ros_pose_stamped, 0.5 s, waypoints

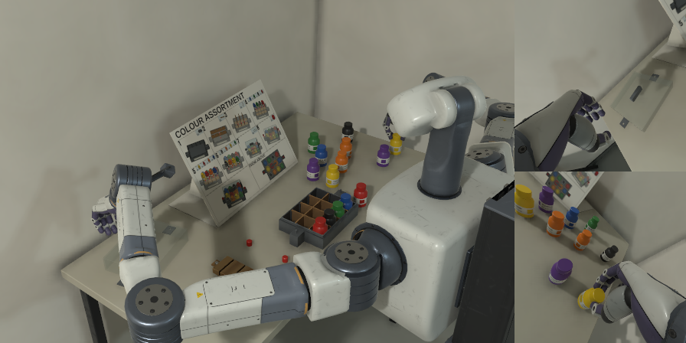R 560 -633 845, -1 0 -100, 94 33 -1, 23, tips 15 26 124, 24 63 125, 6 64 125, -10 40 65, -21 39 59. L 615 370 972, 0 0 -100, -100 0 0, 30, tips 15 -24 124, 21 -69 126, 4 -69 125, -12 -70 122, -28 -72 109. Base. Camera -392 857 1833, 62 -56 -55, -68 -73 -2
right_pose: {position: {x: 0.5601, y: -0.6331, z: 0.8448}, orientation: {x: -0.579, y: -0.816, z: 0.001, w: 0.003}}
right_gripper: {position: 0.0227}
right_thumb: {thumb_x: 0.0146, thumb_y: 0.0259, thumb_z: 0.1240}
right_index: {index_x: 0.0239, index_y: 0.0632, index_z: 0.1251}
right_middle: {middle_x: 0.0064, middle_y: 0.0639, middle_z: 0.1247}
right_ring: {ring_x: -0.0097, ring_y: 0.0402, ring_z: 0.0647}
right_little: {little_x: -0.0214, little_y: 0.0393, little_z: 0.0587}
left_pose: {position: {x: 0.6153, y: 0.3699, z: 0.9715}, orientation: {x: 0.707, y: -0.707, z: 0.000, w: 0.000}}
left_gripper: {position: 0.0303}
left_thumb: {thumb_x: 0.0151, thumb_y: -0.0240, thumb_z: 0.1241}
left_index: {index_x: 0.0210, index_y: -0.0692, index_z: 0.1255}
left_middle: {middle_x: 0.0041, middle_y: -0.0694, middle_z: 0.1249}
left_ring: {ring_x: -0.0124, ring_y: -0.0696, ring_z: 0.1217}
left_little: {little_x: -0.0276, little_y: -0.0723, little_z: 0.1091}
base: {forward: 0.0000, left: 0.0000, turn_left: 0.000}

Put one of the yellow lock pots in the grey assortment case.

right_pose: {position: {x: 0.5603, y: -0.6330, z: 0.8590}, orientation: {x: -0.579, y: -0.816, z: 0.001, w: 0.003}}
right_gripper: {position: 0.0077}
right_thumb: {thumb_x: 0.0157, thumb_y: 0.0371, thumb_z: 0.1214}
right_index: {index_x: 0.0231, index_y: 0.0570, index_z: 0.1236}
right_middle: {middle_x: 0.0060, middle_y: 0.0601, middle_z: 0.1241}
right_ring: {ring_x: -0.0096, ring_y: 0.0401, ring_z: 0.0589}
right_little: {little_x: -0.0207, little_y: 0.0393, little_z: 0.0545}
left_pose: {position: {x: 0.6156, y: 0.3698, z: 0.9713}, orientation: {x: 0.707, y: -0.707, z: 0.000, w: 0.001}}
left_thumb: {thumb_x: 0.0153, thumb_y: -0.0239, thumb_z: 0.1241}
left_index: {index_x: 0.0209, index_y: -0.0689, index_z: 0.1257}
left_middle: {middle_x: 0.0041, middle_y: -0.0687, middle_z: 0.1254}
left_little: {little_x: -0.0274, little_y: -0.0723, little_z: 0.1091}
